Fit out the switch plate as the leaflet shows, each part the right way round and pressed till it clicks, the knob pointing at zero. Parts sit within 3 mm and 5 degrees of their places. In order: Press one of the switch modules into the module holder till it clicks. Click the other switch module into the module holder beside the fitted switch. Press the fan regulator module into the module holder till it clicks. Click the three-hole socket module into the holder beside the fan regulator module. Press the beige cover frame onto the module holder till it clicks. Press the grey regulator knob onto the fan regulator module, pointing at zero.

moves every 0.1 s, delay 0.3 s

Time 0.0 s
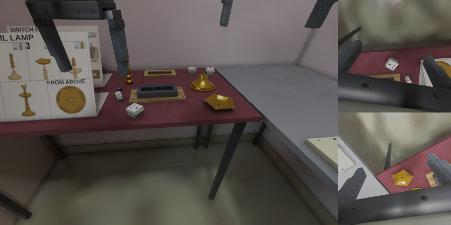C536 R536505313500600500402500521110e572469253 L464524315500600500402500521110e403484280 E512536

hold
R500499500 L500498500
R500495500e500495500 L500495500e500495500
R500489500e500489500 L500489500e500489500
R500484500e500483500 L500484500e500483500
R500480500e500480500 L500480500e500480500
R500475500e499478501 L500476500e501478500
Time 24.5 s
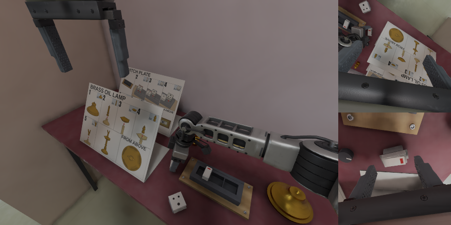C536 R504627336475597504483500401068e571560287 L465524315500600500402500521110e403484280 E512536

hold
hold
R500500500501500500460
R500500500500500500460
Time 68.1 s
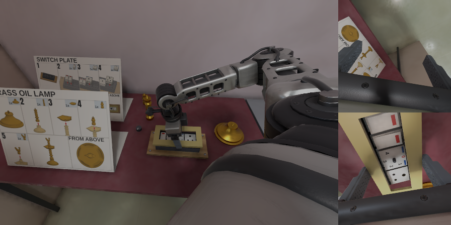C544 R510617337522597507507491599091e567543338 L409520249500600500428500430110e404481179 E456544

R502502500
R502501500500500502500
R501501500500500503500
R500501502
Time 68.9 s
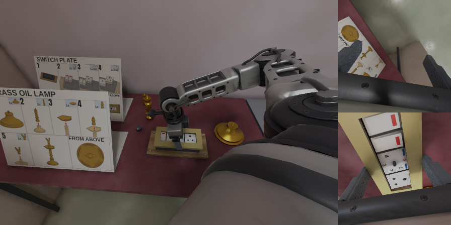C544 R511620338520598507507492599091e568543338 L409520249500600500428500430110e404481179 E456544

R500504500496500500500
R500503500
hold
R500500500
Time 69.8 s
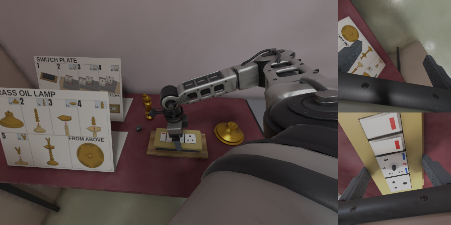C544 R510622338519598499507499600091e568543338 L409520249500600500428500430110e404481179 E456544

R501514500
hold
R501514500
hold
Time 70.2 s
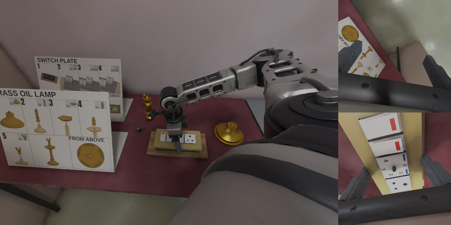C544 R510623338519598498507500600091e567544339 L409521249500600500428500430110e403482180 E456544

hold
R501508500
R501502500
R501499500
R500497500
R500496500
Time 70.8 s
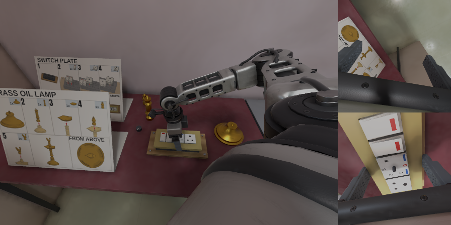C544 R510623338519598498507500600091e567543338 L409521249500600500428500430110e404482179 E456544

hold
hold
R500496500500500500513
hold
hold
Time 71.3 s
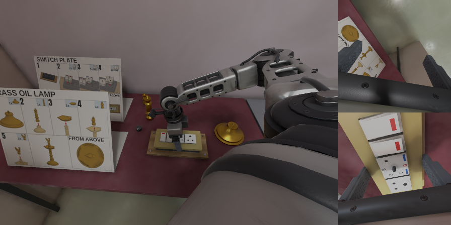C544 R510623337519598498507500600091e568543338 L409520249500600500428500430110e404481179 E456544

hold
hold
hold
R499489500500504501500
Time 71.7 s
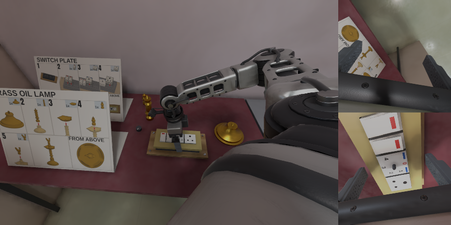C544 R510622337519598498507500600104e568543338 L409521249500600500428500430110e404481179 E456544

R495476501500510501500
R485470502501524502500
R474470502501538502500
R469475504501545502500
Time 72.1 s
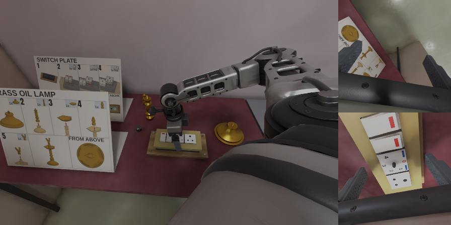C544 R509617338518598497514500599104e569542338 L409521249500600500428500430110e404481179 E456544

R468481506502546503460e484497507
R470487508502546503460
R470492510503546502460
R470498512503546501486
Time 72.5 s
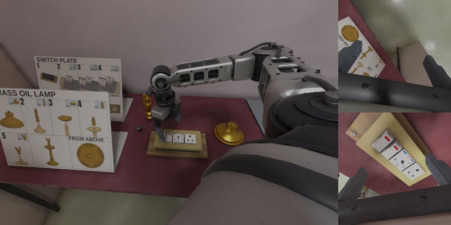C544 R498606339510599490568500573092e563540340 L409521249500600500428500430110e404481179 E456544

R470503514503546501500
R472506515504547501500
R473509515504547500500
R473512516503546499500
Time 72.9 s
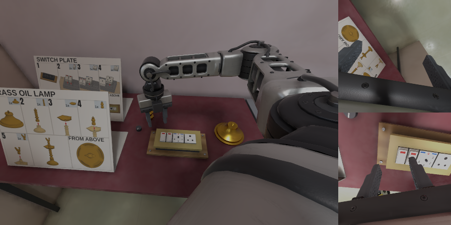C544 R485604344502600490599500515050e555542342 L409520249500600500428500430110e404481179 E456544

R474515517503546499500e475508502
R474519517503546498500e472508501
R475522517503545498500e469509500
R479523514503537498500
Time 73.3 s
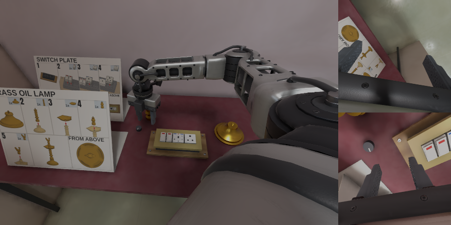C544 R473609351498600496586499449050e545545344 L409520249500600500428500430110e404481179 E456544

R485520510502526499500
R493512506501514499500
hold
hold
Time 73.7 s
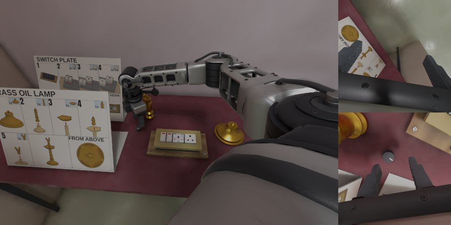C544 R464619357500600500545500411050e534549343 L409520249500600500428500430110e404481179 E456544

hold
R499507501
R498514502
R497520502
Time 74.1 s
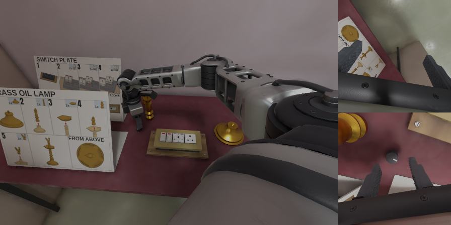C544 R464619358500600500543500410050e533550343 L409520249500600500428500430110e404481179 E456544

R497521503
R499519501
R500514501
R500507500
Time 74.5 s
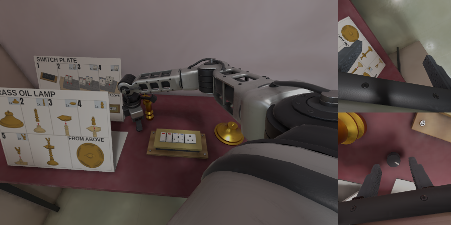C544 R463628359501600500544500410050e530553342 L409520249500600500428500430110e404481179 E456544

hold
R500500500
hold
R500500500500500500460
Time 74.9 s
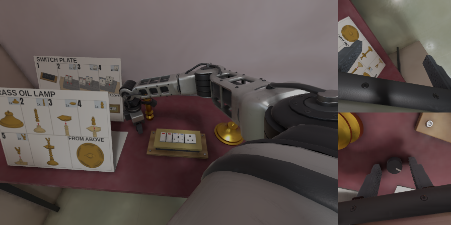C544 R463630359500600500544500410050e530555341 L409520249500600500428500430110e404481179 E456544

R500500500500500500460
R500500500500500500460
R500500500500500500490
R500500500500500500490
R500500500500500500490
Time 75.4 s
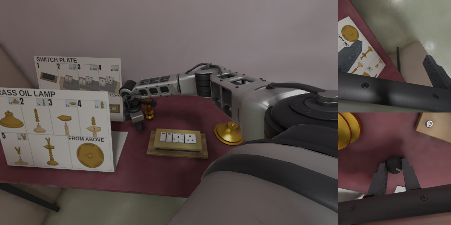C544 R463630359500600500544500410026e530555341 L409520249500600500428500430110e404481179 E456544

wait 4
R503488496500495500500
R507477492500487500500
R514472488500472500500
R520474485500460500500
R523478485499454500500
R523481488499453500500
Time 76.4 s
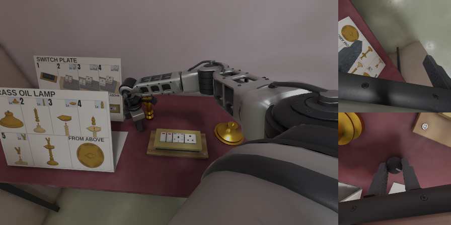C544 R465624356500600500556500417026e535551343 L409520249500600500428500430110e404481179 E456544

R523484491500452500500
R523486493500452500500
R523487496500453499500
R523488498500453499500e521487498
